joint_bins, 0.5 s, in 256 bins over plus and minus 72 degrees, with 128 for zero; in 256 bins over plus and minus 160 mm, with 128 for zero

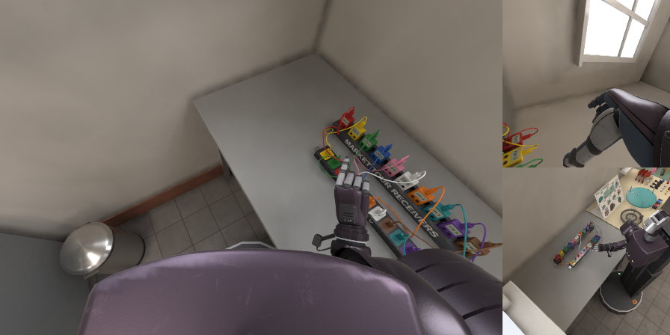R joints -50 2 8 137 21 18 -51, 307 -234 1004, 84 -49 -26, 48 40 78, 57, tips 12 -7 103, 12 88 104, 6 37 62, -9 34 56, -18 33 50. Torso joints 733. Base. Head 0 63. Camera 112 -2 1434, 46 0 -89, 0 -100 0

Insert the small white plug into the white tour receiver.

129 126 129 132 128 123 127 190 126 127 128 128 128 128 128 128 128 128 128 128 128 128 128 128 128 128 128 128 128
